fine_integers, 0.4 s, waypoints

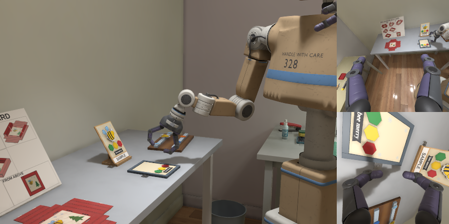R 418 -427 62, 40 -26 -88, 68 -56 47, 41, tips 0 -29 130, 0 28 130. L 347 237 537, 67 -58 -46, -71 -67 -21, 126, tips 0 75 146, 0 -74 147. Base. Camera 1108 801 484, -51 -84 -19, -86 52 0
41820,-42692,6208,24313,11664,3549,4090,0,-2904,12982,0,2846,13033,34695,23722,53690,22231,-11415,14747,12610,0,7457,14601,0,-7409,14653,0,0,0

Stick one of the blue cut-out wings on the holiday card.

38365,-49080,6502,20144,15752,1273,4056,0,-2907,13024,0,2869,13066,34700,23694,53695,22236,-11420,14763,12610,0,7458,14600,0,-7410,14652,-6,8,4
